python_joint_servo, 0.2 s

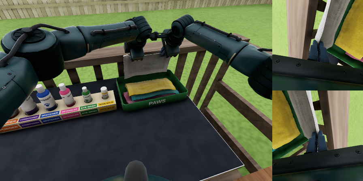R joints 86 20 -78 56 66 -61 -67, 731 -133 182, 61 14 -78, 76 20 62, 4. L joints 98 -2 -102 47 68 -70 -19, 695 17 183, 60 15 -78, -76 -20 -62, 4. Torso joints 351. Base. Head 0 42. Camera 113 0 486, 74 0 -67, 0 -100 0
right.servo_j([1.509, 0.349, -1.363, 0.970, 1.152, -1.067, -1.162])
right.gripper.move(0.004)
left.servo_j([1.704, -0.042, -1.788, 0.826, 1.194, -1.225, -0.338])
left.gripper.move(0.004)
torso.move(0.351)
base.move(0.000, 0.000, 0.000)
head.move(-0.001, 0.731)

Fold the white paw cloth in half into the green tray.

right.servo_j([1.493, 0.339, -1.365, 0.951, 1.140, -1.040, -1.166])
left.servo_j([1.684, -0.049, -1.793, 0.801, 1.181, -1.203, -0.343])
head.move(-0.004, 0.733)
